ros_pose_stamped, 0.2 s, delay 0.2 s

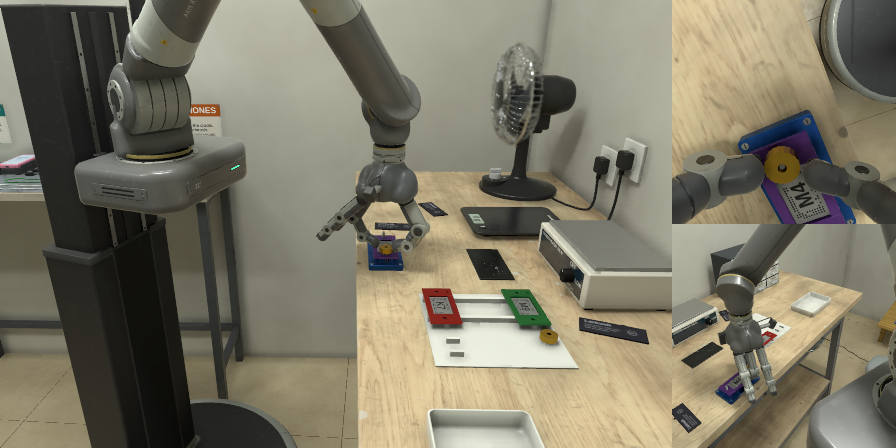R 472 125 42, 0 0 -100, -99 13 0, 25, tips 0 -26 158, 30 124 157, 0 23 160, -30 124 157. Camera 705 -758 459, -33 87 -38, 94 35 -1
pose: {position: {x: 0.4725, y: 0.1255, z: 0.0418}, orientation: {x: 0.658, y: -0.753, z: 0.000, w: 0.002}}
gripper: {position: 0.0255}
thumb: {thumb_x: 0.0000, thumb_y: -0.0255, thumb_z: 0.1581}
index: {index_x: 0.0303, index_y: 0.1245, index_z: 0.1570}
middle: {middle_x: 0.0000, middle_y: 0.0232, middle_z: 0.1599}
ring: {ring_x: -0.0303, ring_y: 0.1244, ring_z: 0.1571}

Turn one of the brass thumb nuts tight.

pose: {position: {x: 0.4726, y: 0.1246, z: 0.0416}, orientation: {x: 0.853, y: -0.521, z: -0.001, w: 0.002}}
gripper: {position: 0.0143}
thumb: {thumb_x: 0.0000, thumb_y: -0.0217, thumb_z: 0.1581}
index: {index_x: 0.0303, index_y: 0.1238, index_z: 0.1577}
middle: {middle_x: 0.0000, middle_y: 0.0182, middle_z: 0.1599}
ring: {ring_x: -0.0303, ring_y: 0.1238, ring_z: 0.1575}
